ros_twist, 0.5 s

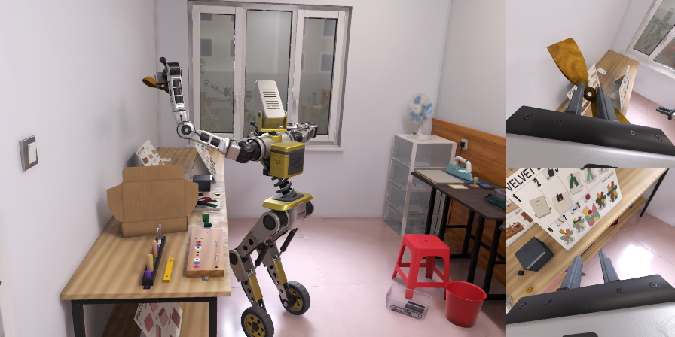R 465 -280 248, 70 12 -71, 17 -99 0, 32. L 475 375 653, 84 -34 -43, -38 -93 -1, 23. Base. Camera -1246 1692 800, 62 -74 -26, -76 -65 3

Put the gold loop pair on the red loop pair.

right_twist: {linear: {x: 0.000, y: 0.000, z: 0.000}, angular: {x: 0.00, y: 0.00, z: 0.00}}
right_gripper: {position: 0.032}
left_twist: {linear: {x: 0.000, y: 0.000, z: 0.000}, angular: {x: 0.00, y: 0.00, z: 0.00}}
left_gripper: {position: 0.000}
cmd_vel: {linear: {x: 0.000, y: 0.000}, angular: {z: 0.648}}
